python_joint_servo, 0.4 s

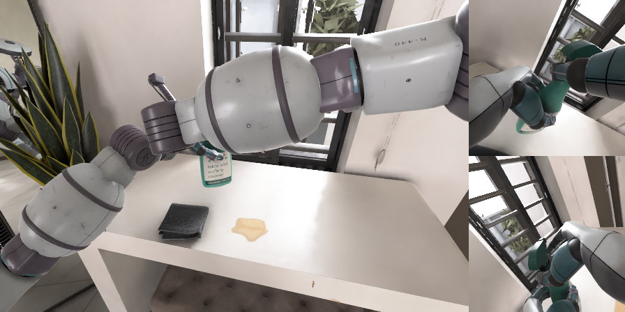R joints 141 2 -110 97 -143 96 -3, 832 206 1095, 80 35 -48, 48 -86 18, 39, tips 22 16 153, 21 99 155, 9 54 92. L joints 63 42 -18 112 42 -58 83, 836 218 981, 40 -75 -53, -88 -48 1, 45, tips 22 -24 153, 30 -88 155, 6 -90 154. Torso joints 362. Camera 246 20 1334, 83 19 -52, 23 -97 0
right.servo_j([2.458, 0.041, -1.917, 1.692, -2.503, 1.669, -0.061])
right.gripper.move(0.039)
right.move_thumb(0.022, 0.016, 0.153)
right.move_index(0.021, 0.099, 0.155)
right.move_middle(0.009, 0.054, 0.092)
left.servo_j([1.095, 0.738, -0.319, 1.958, 0.729, -1.013, 1.454])
left.gripper.move(0.045)
left.move_thumb(0.022, -0.024, 0.153)
left.move_index(0.030, -0.088, 0.155)
left.move_middle(0.006, -0.090, 0.154)
torso.move(0.362)

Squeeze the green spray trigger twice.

right.servo_j([2.458, 0.041, -1.917, 1.694, -2.503, 1.670, -0.060])
right.gripper.move(0.035)
right.move_thumb(0.021, 0.021, 0.153)
right.move_index(0.021, 0.095, 0.155)
left.servo_j([1.096, 0.739, -0.318, 1.960, 0.730, -1.016, 1.455])
left.gripper.move(0.030)
left.move_thumb(0.024, -0.049, 0.147)
left.move_index(0.030, -0.072, 0.151)
left.move_middle(0.006, -0.081, 0.152)
